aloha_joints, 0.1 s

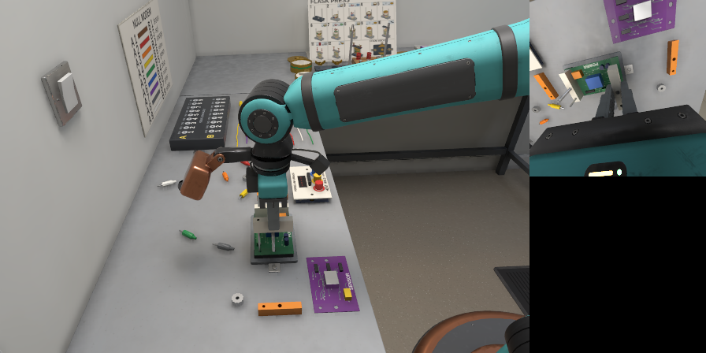R joints -6 -3 109 0 74 -15, 616 62 901, 0 0 -100, -37 93 0, 13. Base. Camera 422 576 1372, 31 -77 -56, -94 -35 -4
[-0.111, -0.047, 1.899, -0.002, 1.289, -0.269, 0.12, 0.000, 0.000, 0.000]

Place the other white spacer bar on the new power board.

[-0.111, -0.029, 1.959, -0.002, 1.212, -0.270, 0.08, 0.000, 0.000, 0.000]
